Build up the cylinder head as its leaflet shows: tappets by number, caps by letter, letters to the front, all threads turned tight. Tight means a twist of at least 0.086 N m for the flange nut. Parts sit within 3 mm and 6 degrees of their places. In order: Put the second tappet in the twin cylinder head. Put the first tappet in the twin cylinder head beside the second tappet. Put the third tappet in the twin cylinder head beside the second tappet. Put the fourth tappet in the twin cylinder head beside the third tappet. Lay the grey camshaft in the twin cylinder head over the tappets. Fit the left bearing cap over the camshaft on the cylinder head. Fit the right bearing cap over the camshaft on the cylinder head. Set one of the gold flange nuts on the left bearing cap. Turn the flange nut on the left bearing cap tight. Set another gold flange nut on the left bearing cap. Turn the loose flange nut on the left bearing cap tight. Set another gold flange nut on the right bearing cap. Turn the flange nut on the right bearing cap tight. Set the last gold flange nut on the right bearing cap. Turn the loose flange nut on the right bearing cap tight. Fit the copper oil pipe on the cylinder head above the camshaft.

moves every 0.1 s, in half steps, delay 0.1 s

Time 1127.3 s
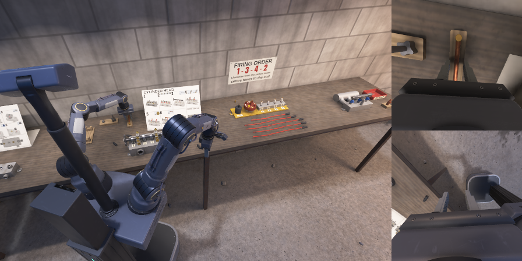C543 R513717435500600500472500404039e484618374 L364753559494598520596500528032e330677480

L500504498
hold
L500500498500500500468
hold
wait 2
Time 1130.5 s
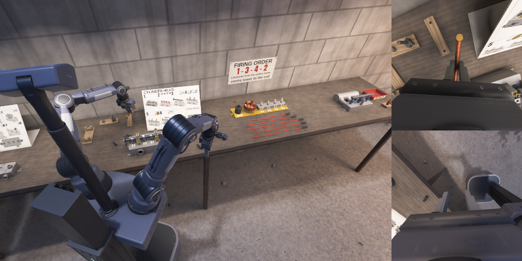C543 R513717435500600500472500404039e484618374 L382720535506598520596500473011e322653469

L565476413500556500500e497486492
L565484413498556500500
L564488415498558500500
L564490415500558500500
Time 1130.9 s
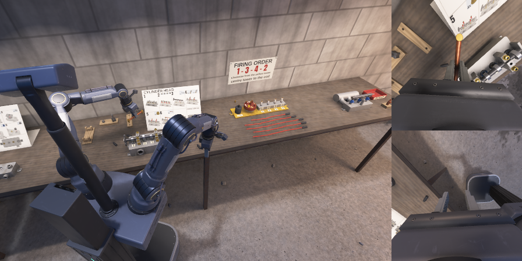C543 R513717435500600500472500404039e484618374 L395716517513598517577501436011e321650467

L562490415500556500500e515504508
L560490416500554500500e517508512
L551496429500546500500
L539504444500536500500
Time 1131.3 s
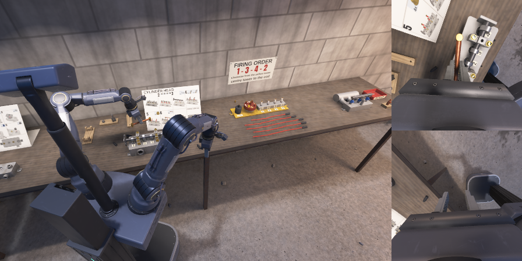C543 R513717435500600500472500404039e484618374 L409714499518598510544501410011e324650468

L527526461498524500500
L517544474498516498500
L505544489
L498534496e501520510
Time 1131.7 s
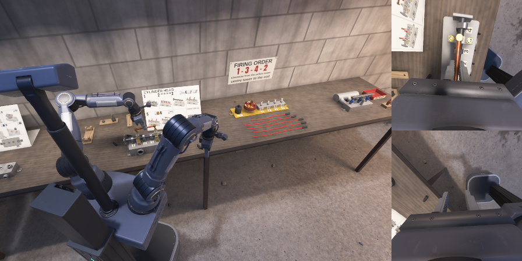C543 R513717435500600500472500404039e484618374 L416719490520598505525500403011e327652471

L498518498e501516508
hold
hold
hold
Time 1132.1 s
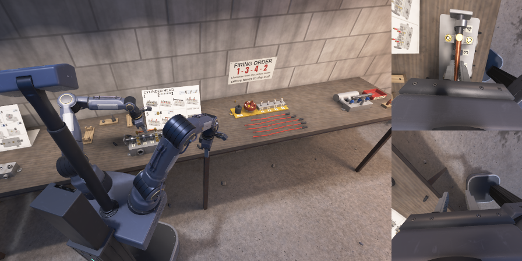C543 R513717435500600500472500404039e484618374 L416724489521598505524500403011e327655472

hold
L498498500
L496498500
L496498500
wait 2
L500500498500502502500
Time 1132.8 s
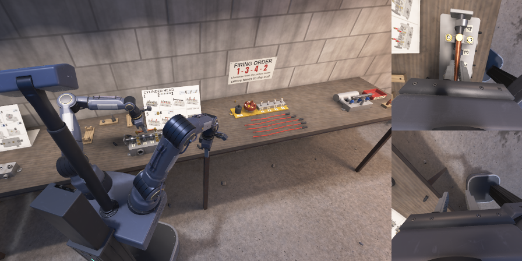C543 R513717435500600500472500404039e484618374 L415724490521598505524500403011e327655472

L500504496
L500506496500502502500
L500504498
hold
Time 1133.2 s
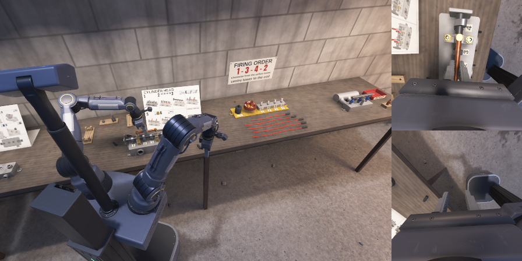C543 R513717435500600500472500404039e484618374 L416725489520598505523500403011e328655472

L500500498
L498498498500500498500
hold
L498500500
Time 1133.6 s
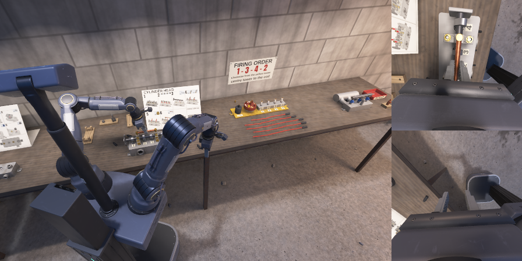C543 R513717435500600500472500404039e484618374 L416726489520598504523500403011e328656473

L500502500
hold
L502500500
L502500498
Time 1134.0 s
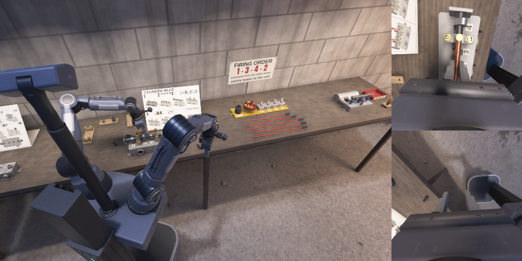C543 R513717435500600500472500404039e484618374 L416726489520598504523500403011e328656473

L502502498
L500500498
L498500498
hold
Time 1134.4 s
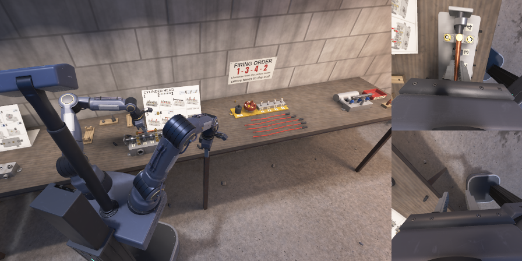C543 R513717435500600500472500404039e484618374 L416726489519598504523500403011e328656473

L500500500
L502500500
hold
hold
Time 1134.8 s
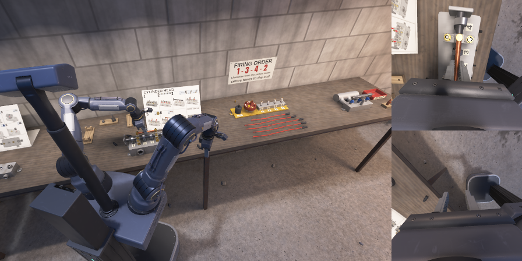C543 R513717435500600500472500404039e484618374 L416727489519598504523500403011e328656473

L502500498
L502502498
L502504500
L502506500
L502506500
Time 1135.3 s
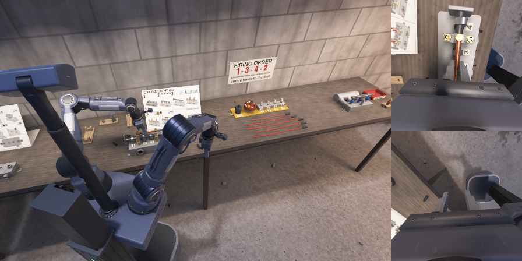C543 R513717435500600500472500404039e484618374 L416727489519598504523500403011e329656473

L500498498500500500500
hold
hold
hold
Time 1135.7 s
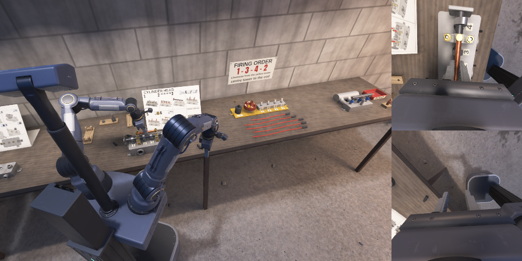C543 R513717435500600500472500404039e484618374 L416727489519598504523500403011e328656473

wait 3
L502502500
L502504500
hold
hold
L500498498
L500490498
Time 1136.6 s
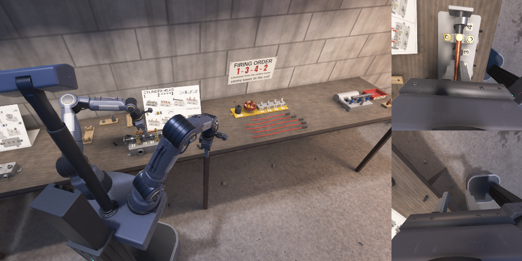C543 R513717435500600500472500404039e484618374 L416727489519598504523500403011e329656473

L500484498500500498500
L500480496
L500486496
hold
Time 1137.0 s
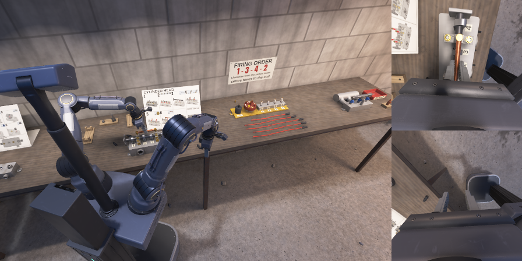C543 R513717435500600500472500404039e484618374 L416724489520598504523500403011e328655472

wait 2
L496500500
L496502500500500502500
L496504500
L500504500500500502500
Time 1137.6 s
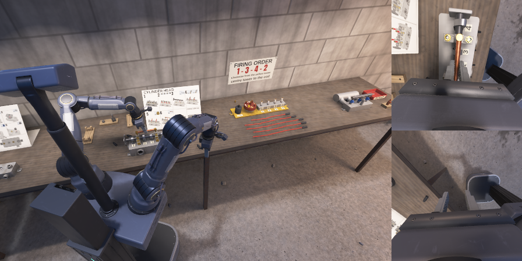C543 R513717435500600500472500404039e484618374 L416725489519598504523499403011e328655472

hold
L498500498
L498502498
L496502498
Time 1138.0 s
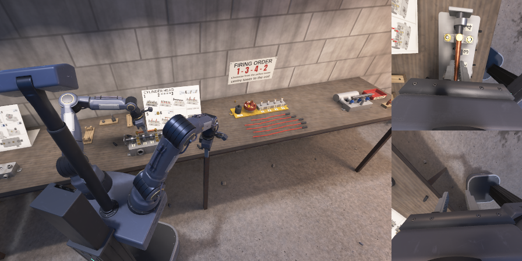C543 R513717435500600500472500404039e484618374 L416725489518598504523499403011e329655472

hold
L498500500
L500502500
L502502500500498500500
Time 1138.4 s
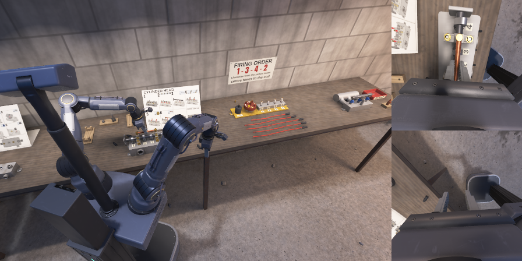C543 R513717435500600500472500404039e484618374 L416726489519598504523500403011e329655472

L502502498
L502500498500500500500
L500500498
L498500498
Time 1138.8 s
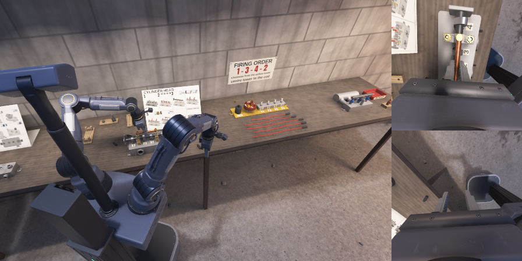C543 R513717435500600500472500404039e484618374 L416727489518598504523499403011e329656473

L496500498
L498500500
hold
L500502500
